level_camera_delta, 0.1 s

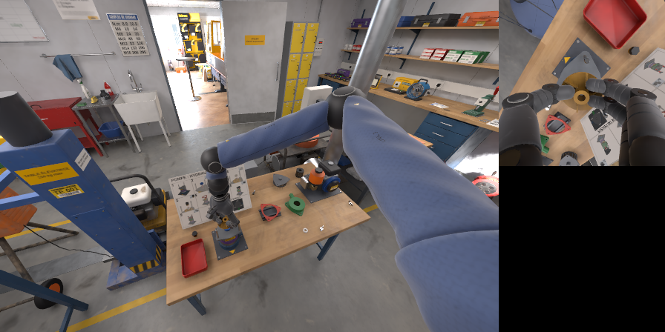R -116 691 431, -1 100 -1, -84 0 55, 18, tips 0 -23 160, 15 15 161, -15 20 161. Base. Camera 875, 0 64 77, 100 0 0

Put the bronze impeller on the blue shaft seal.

R500503499500500500485t500509494i500497499m500493497 B500500500
